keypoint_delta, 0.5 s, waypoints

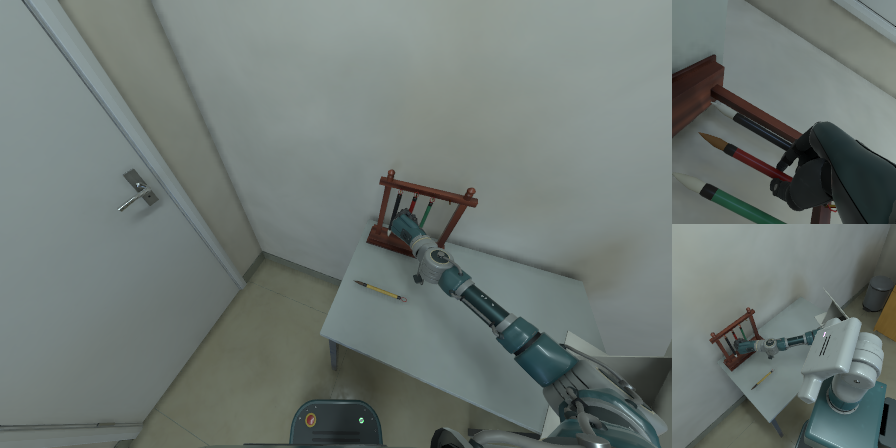R 240 547 509, 43 17 89, -90 0 43, 3, tips 15 33 125, 16 58 125, 7 44 68, -10 41 61, -21 40 55. Base. Camera 745, 0 76 66, 100 0 0

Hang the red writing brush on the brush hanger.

R501506503497499502505499498t500501500i500499499m500500499r500500500l500500500 B500500500
